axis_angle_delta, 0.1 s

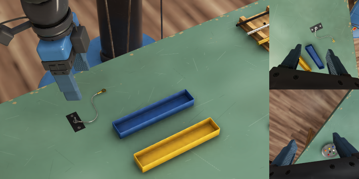R 646 -135 158, 0 0 -100, 0 100 0, 94. L 606 161 134, -2 17 -98, -99 -15 0, 65. Camera 1109 429 733, -63 -20 -75, -27 96 -2

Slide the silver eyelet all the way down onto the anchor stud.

right position: 0.0 0.0 0.0
left position: -0.1 0.0 0.0; gripper: 9.4
